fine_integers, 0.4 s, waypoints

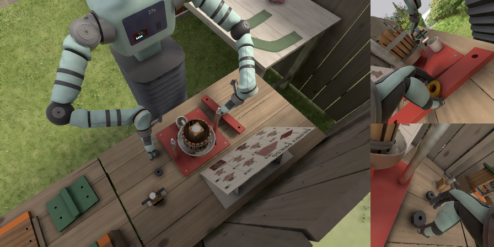R 431 -255 59, 0 0 -100, 90 -43 0, 52, tips 13 7 104, 18 71 105, 3 72 105. L 464 143 47, -14 -1 -99, -10 100 0, 35, tips 13 -15 104, 17 -62 105, 3 -63 105. Base. Camera 789 -261 966, -38 21 -90, 57 82 -5
43149,-25458,5895,26524,16833,-20,5230,1255,667,10425,1766,7147,10529,332,7165,10539,46378,14282,4666,1436,-29997,31,3468,1283,-1505,10446,1748,-6213,10531,293,-6253,10501,0,0,0

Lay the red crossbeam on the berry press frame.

43086,-25458,5919,26524,16831,-9,5230,1301,705,10426,1770,7128,10529,327,7211,10534,46530,12501,18319,7830,-29030,453,1965,1473,-3573,9938,1709,-4837,10224,324,-5503,10298,-4,-3,-1
